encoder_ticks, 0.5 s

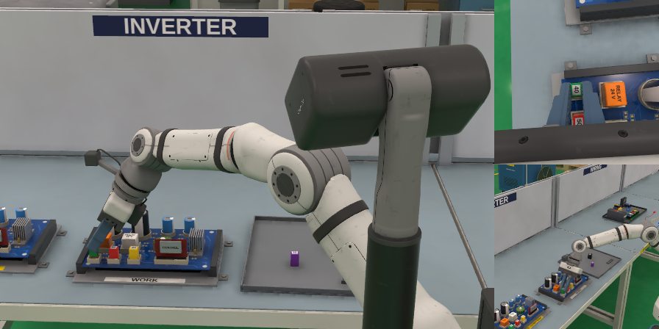R joints -42 42 63 28 53 -56, 559 568 866, 4 54 -84, 100 -7 0, 13. Torso joints 277. Camera -789 309 1578, 92 -2 -38, -2 -100 0
1565,2529,2769,2362,2648,1411,13,277

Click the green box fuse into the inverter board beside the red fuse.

1563,2543,2774,2356,2642,1409,0,277
